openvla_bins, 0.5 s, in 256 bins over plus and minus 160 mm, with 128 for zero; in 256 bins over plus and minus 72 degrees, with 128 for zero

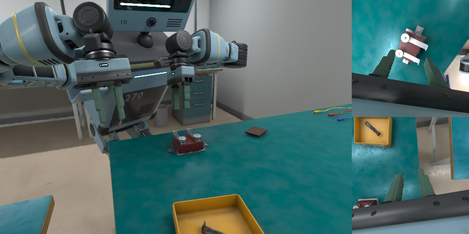R -139 -2 457, 20 98 -5, -90 17 -40, 30. L 18 -38 706, 4 100 2, -45 0 89, 60. Base. Camera 348, -2 -94 -34

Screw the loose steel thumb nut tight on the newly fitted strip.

done
